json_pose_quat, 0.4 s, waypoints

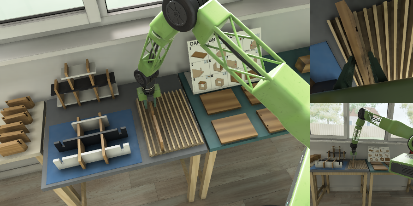R 889 -117 52, 0 0 -100, -69 -72 0, 36. Base. Camera 340 558 1099, 39 -51 -76, -84 -54 -7
{"arm": {"position": [0.889, -0.117, 0.052], "rotation": [0.000, -0.929, 0.371, 0.000], "gripper": 0.036}, "base": [0.000, 0.000, 0.000]}

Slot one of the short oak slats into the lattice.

{"arm": {"position": [0.889, -0.117, 0.046], "gripper": 0.000}}
